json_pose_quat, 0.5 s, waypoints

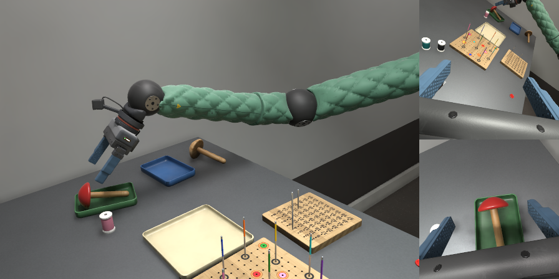R 1145 -34 104, 64 27 -72, 39 -92 0, 110. L 510 515 248, 70 -60 -39, -56 -80 23, 110. Camera 844 799 496, 2 -93 -38, -100 1 -8
{"right": {"position": [1.145, -0.034, 0.104], "rotation": [0.074, -0.908, -0.187, -0.367], "gripper": 0.110}, "left": {"position": [0.510, 0.515, 0.248], "rotation": [0.258, 0.812, -0.188, 0.489], "gripper": 0.110}}

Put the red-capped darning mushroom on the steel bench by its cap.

{"right": {"position": [1.180, -0.023, 0.039], "rotation": [0.075, -0.909, -0.182, -0.368]}, "left": {"rotation": [0.258, 0.812, -0.189, 0.489]}}
